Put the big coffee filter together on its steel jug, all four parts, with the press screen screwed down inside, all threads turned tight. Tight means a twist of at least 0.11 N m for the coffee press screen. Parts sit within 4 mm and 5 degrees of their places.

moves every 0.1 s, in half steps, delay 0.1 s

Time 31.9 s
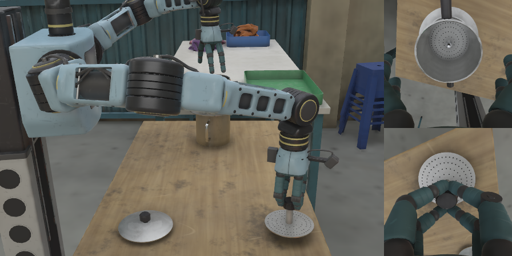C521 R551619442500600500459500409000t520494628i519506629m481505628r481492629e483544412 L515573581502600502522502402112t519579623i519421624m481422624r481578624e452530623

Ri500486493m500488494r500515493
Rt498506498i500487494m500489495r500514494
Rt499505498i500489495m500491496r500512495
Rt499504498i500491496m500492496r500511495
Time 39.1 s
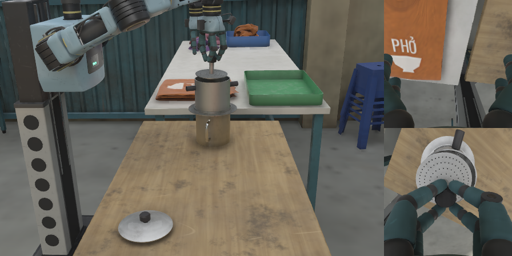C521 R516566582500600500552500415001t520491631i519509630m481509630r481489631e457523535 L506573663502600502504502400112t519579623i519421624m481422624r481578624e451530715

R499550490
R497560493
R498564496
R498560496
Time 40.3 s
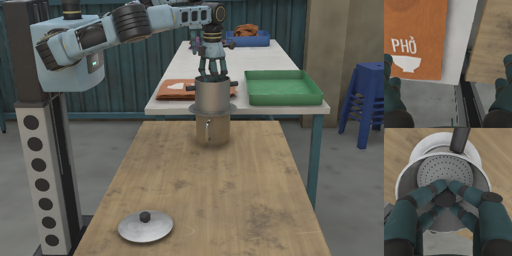C521 R517586581500600500552500415002t520491631i519509630m481509630r481488631e459532530 L506573664502600502504502400112t519579623i519421624m481422624r481578624e451530715

hold
R498502496
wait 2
R498504496500546500500
R498504496500592500500e497488505
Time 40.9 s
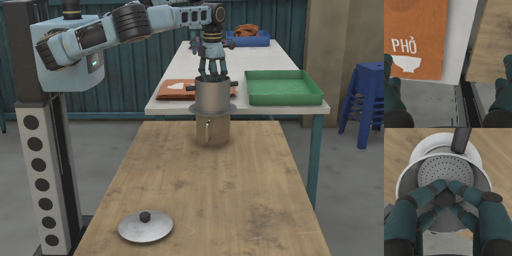C521 R517586581500600500552500414002t520491631i519509630m481509630r481488631e459532530 L506573664502600502504502400112t519579623i519421624m481422624r481578624e451530715

R498504496500630500500
R499504497500644500500
R499504497500650500500
R500504496500650500500
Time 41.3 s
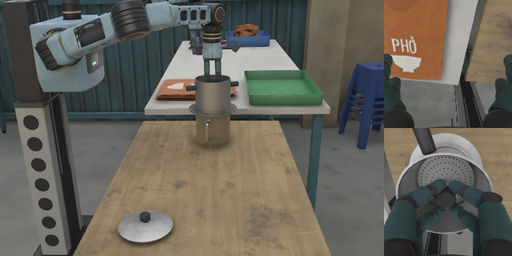C521 R516586581500600500477500403003t520490631i519509630m481509630r481490631e458529530 L506573664502600502504502400112t519579623i519421624m481422624r481578624e451530715

R500504496500652500500e497482512
R500506496500652500500
R500504496500652500500
R498506496499652502500
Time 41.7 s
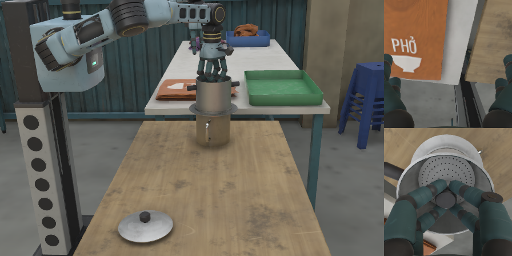C521 R516586581500600500412501452002t520491631i519510630m481509630r481491630e457526532 L506573664502600502504502400112t519579623i519421624m481422624r481578624e451530715

R500504496499652502500
R499506494499652502500
R499504494500652500500e495478516
R499504494500652500500
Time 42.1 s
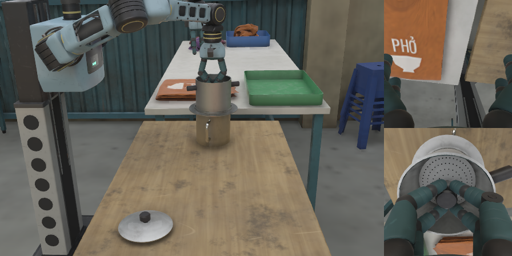C521 R516586581500600500403500523003t520491631i519510630m481509630r481492630e457524533 L506573664502600502504502400112t519579623i519421624m481422624r481578624e451530715

R499504494500652500500
R499506494500652500500
R498506496500652500500e499494509
R498506496500652500500
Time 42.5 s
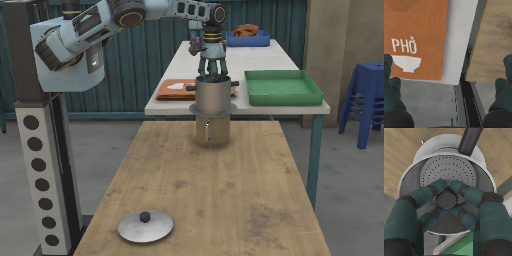C521 R517586581500600500451500587003t520492630i519510630m481510630r481493629e455520535 L506573664502600502504502400112t519579623i519421624m481422624r481578624e451530715

R499504494502650501500
R499504494500644500500
R497504493500604500500
R496504495500560500500
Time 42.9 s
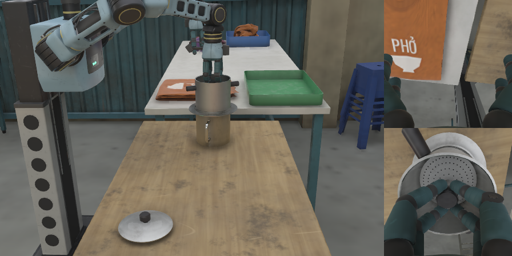C521 R517587581500600500530500596003t520492630i519510631m481510630r481493629e455518537 L506573664502600502504502400112t519579623i519421624m481422624r481578624e451530715

hold
hold
hold
hold
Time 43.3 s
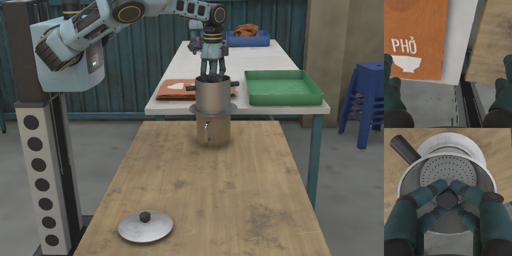C521 R517587581500600500546500589003t520492630i519511631m481510631r481493629e454517538 L506573664502600502504502400112t519579623i519421624m481422624r481578624e451530715

R498502496i500499500m500500501
R498498496t499495501i500503501m500503501r500494502
Rt499492501i500506501m500507501r500490502
R495496497t499491500i500507500m500508500r500489501
Rt499491501i500506500r500489502
R497498498500494500500t498492501r500490502
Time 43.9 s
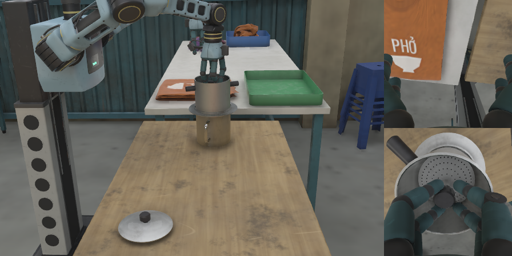C521 R517586581500600500546500589014t520486630i519516631m481516631r481488630e454517538 L506573664502600502504502400112t519579623i519421624m481422624r481578624e451530715

R497500498500456500500r500491502
R497500498500414500500t498496500r500492501
R497500498500380500500t500501500r500499500
R497500498500364500500i500499500r500502500
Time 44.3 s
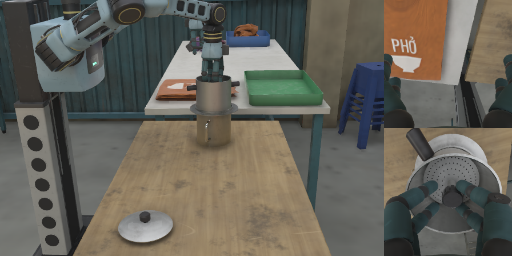C521 R517586580499600500511500599023t518479631i519519631m481519631r481478632e455519536 L506573663502600502504502400112t519579623i519421624m481422624r481578624e451530715

R498500499500360500500m500499500r500504500
R498498499500358500500t500502500
R496498500500358500500
R497498498500356500500
